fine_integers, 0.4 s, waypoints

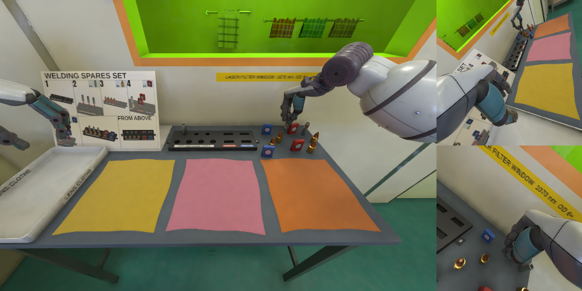R 812 -292 96, 1 0 -100, 98 18 1, 7, tips 22 44 153, 30 69 154, 6 73 155. L 567 447 182, 0 0 -100, -66 75 0, 50, tips 21 -23 153, 30 -93 155, 5 -93 154. Base. Head 0 40. Camera 273 0 401, 77 0 -64, 0 -100 0
81190,-29181,9561,20058,24061,45,662,2179,4391,15275,2997,6913,15424,600,7272,15460,56677,44669,18195,11085,-29363,-31,4979,2120,-2274,15328,2988,-9291,15496,536,-9295,15427,0,0,0,16,6997

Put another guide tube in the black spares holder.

81051,-22077,12912,19968,24154,52,0,2279,5567,14887,2936,6215,15127,611,6677,15167,56698,44684,18189,11084,-29362,-25,4997,2135,-2285,15330,2987,-9295,15493,537,-9299,15422,-13,0,0,16,6997
